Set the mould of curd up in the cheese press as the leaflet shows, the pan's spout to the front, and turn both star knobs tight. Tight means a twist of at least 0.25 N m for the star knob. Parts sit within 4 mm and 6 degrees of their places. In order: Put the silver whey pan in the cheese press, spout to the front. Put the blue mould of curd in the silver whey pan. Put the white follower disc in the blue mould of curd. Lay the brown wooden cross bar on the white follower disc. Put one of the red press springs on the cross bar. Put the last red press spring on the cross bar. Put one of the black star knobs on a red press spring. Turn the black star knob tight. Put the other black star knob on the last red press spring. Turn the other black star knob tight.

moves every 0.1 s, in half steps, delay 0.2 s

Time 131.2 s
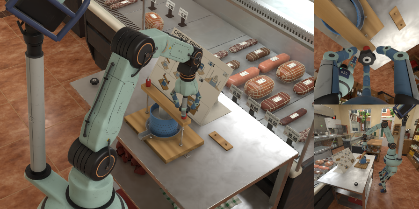C540 R539784589502600498585497447053t500466647i530517647m469518647e490679532

R500500500498390503500
R500500500499390502500
R500500500499390502500
R500500500499392502500
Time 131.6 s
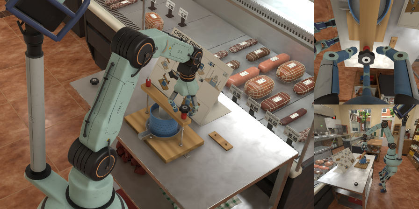C540 R539784589502600498596499528053t500466647i530517647m470518647e490679532

R500500500499392502500
R500500500499390502500
R500500500496390502500
R500500500496388502500
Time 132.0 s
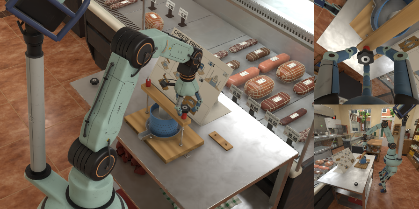C540 R540784589502600499554500584053t500466647i530517647m470518647e489679532

R500500500499390502500
R500500500499390502500
R500500500499390502500
R500500500499390502500
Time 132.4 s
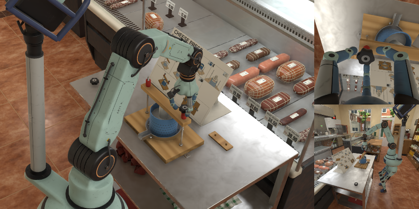C540 R540784589502600499464502593053t500466647i530517647m470518647e489679532

R500500500499390502500
R500500500499390502500
R500500500499390502500
R500500500497390501500t500512500i489494500m511494500
